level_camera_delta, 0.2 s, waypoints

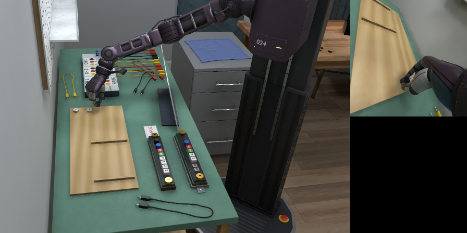R -256 852 1390, 0 100 0, -53 0 -85, 6, tips 13 25 104, 13 51 105, 5 37 58, -8 34 53, -17 33 47. Base. Camera 896, 4 54 84, 100 -7 0

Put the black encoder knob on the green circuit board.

R521458480500500500494t501515496i502487495m500500498r500500499l500500499 B500500500
